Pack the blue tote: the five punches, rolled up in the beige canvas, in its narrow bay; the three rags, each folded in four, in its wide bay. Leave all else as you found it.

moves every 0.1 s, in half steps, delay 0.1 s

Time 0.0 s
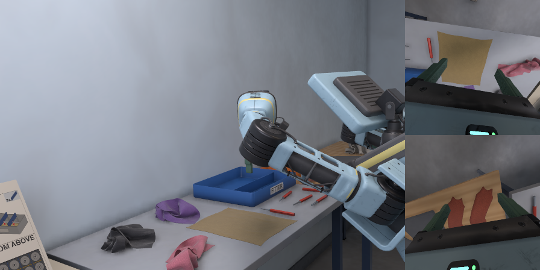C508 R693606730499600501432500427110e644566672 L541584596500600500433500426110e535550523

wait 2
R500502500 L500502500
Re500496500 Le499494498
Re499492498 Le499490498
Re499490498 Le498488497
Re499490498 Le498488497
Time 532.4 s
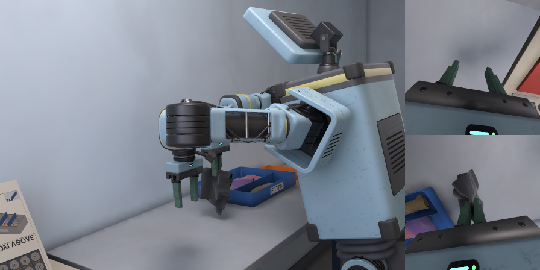C508 R506597642500600500435500424009e571534682 L483598556500600500440500420060e490532481

R464492587
R464494590
R460496595501498502500
R462498591
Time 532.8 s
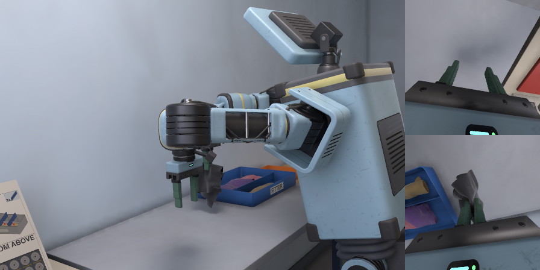C508 R498595661500600499436500424009e572535683 L483598556500600500440500420060e490532481

R478500556
R492500522
hold
hold
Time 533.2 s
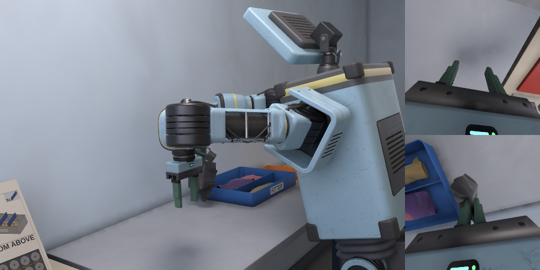C508 R493595674500600500436499423009e570537681 L483598556500600500440500420060e490532481

hold
hold
hold
hold
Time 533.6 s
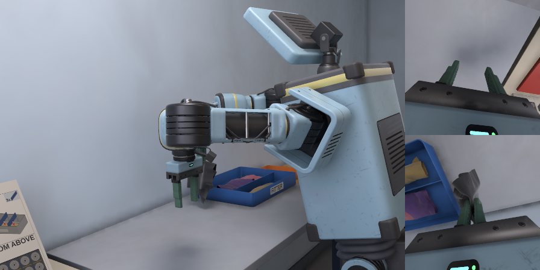C508 R493595674499600500436500423009e570536681 L483598556500600500440500420060e490532481

hold
hold
hold
hold
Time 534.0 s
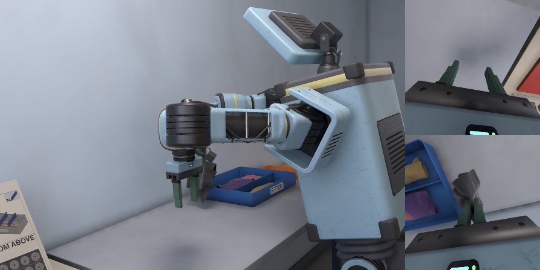C508 R493595674499600500436500423009e570536681 L483598556500600500440500420060e490532481

hold
hold
hold
hold
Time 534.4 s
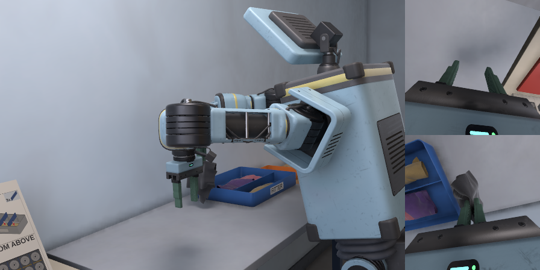C508 R493595674499600500436500423009e570536681 L483598556500600500440500420060e490532481

hold
hold
hold
hold
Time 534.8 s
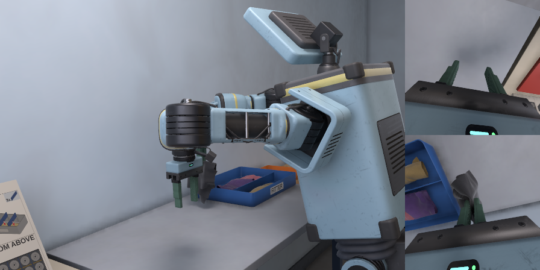C508 R493595674499600500436500423009e570536681 L483598556500600500440500420060e490532481

hold
hold
hold
hold
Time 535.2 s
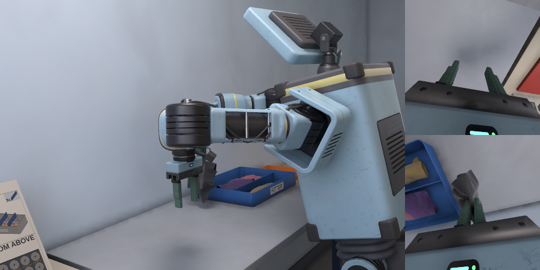C508 R493595674499600500436500423009e570536681 L483598556500600500440500420060e490532481

hold
hold
hold
hold
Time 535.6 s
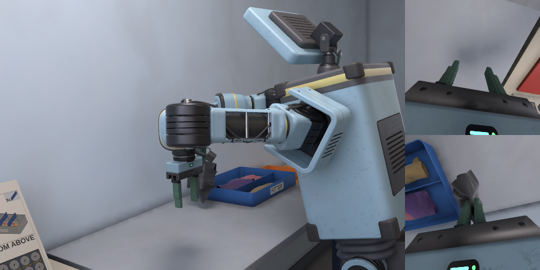C508 R493595674499600500436500423009e570536681 L483598556500600500440500420060e490532481

hold
hold
hold
hold
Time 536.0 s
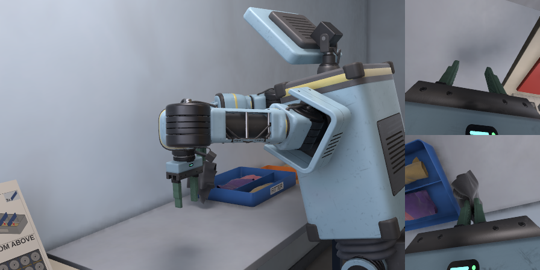C508 R493595674499600500436500423009e570536681 L483598556500600500440500420060e490532481

hold
hold
hold
R517498540
R535498580
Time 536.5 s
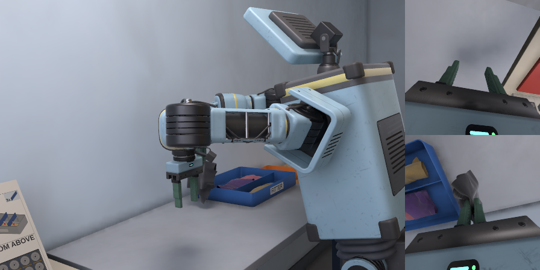C508 R493595674499600500436500423009e570536681 L483598556500600500440500420060e490532481

R542498595499500498500e541492542
R538498584
R531496575 L499500498
R527498563
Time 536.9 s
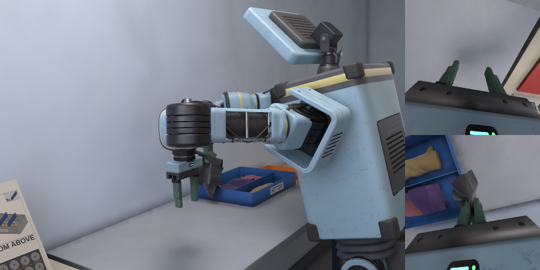C508 R501594692500600499436500423009e578535689 L483598557500600500440500420060e490532481

R522500551502500499500
R519500544
R512500529
R506504518
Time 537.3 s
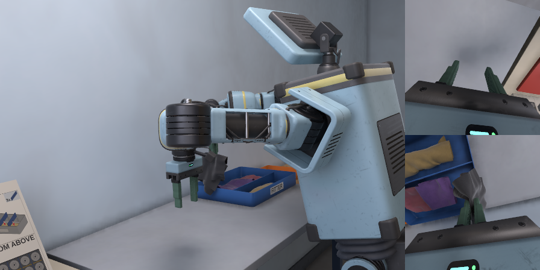C508 R506594704501600500436500423009e582536693 L483598556500600500440500420060e490532481

R501524504497498502500
R498548497495500504500
R496566495494500505500
R496572495494500505500
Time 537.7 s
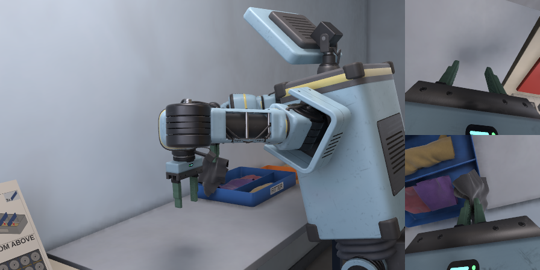C508 R507599705499600498437498423009e583539693 L483598556500600500440500420060e490532481

R501562502492500506500
R506548508491500507500
R515536519489500509500
R520532525491500507500
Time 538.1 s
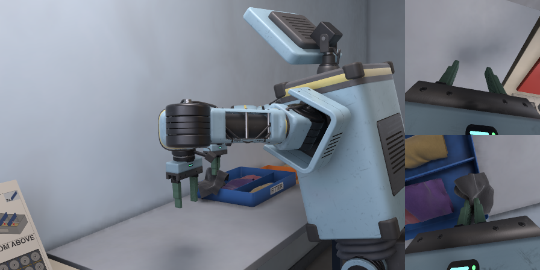C508 R507612706495600492437491423009e584547695 L483598556500600500440500420060e490532481

R521530530491500507500
R521528530491500507500
R522526528491500507500
R521526527492500506500
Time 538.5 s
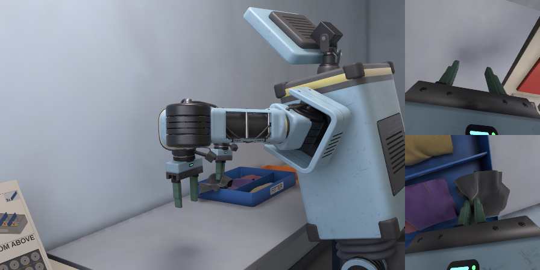C508 R512619712489598485438481424009e590552698 L483598556500600500440500420060e490532481

R521526527492500506500
R521526530492500506500
R521524530492500506500
R524522530492500506500
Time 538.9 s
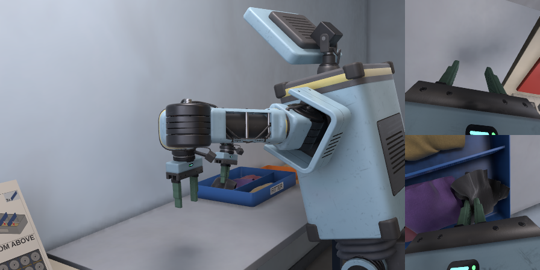C508 R516625718484596479439474425009e594556699 L483598556500600500440500420060e490532481

R521518527494500505500
R517516525494500505500e505522496
R513512520e502532493
R509508511497502500500
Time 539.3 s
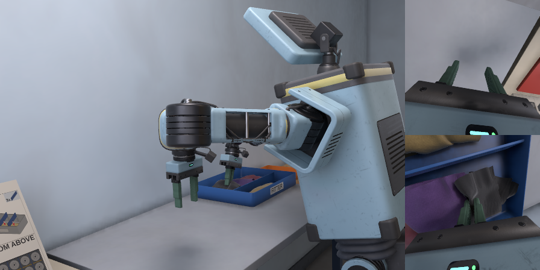C508 R521629724480594474440467427009e596560700 L483598556500600500440500420060e490532481

hold
R500500500500500500500
R500500500
hold
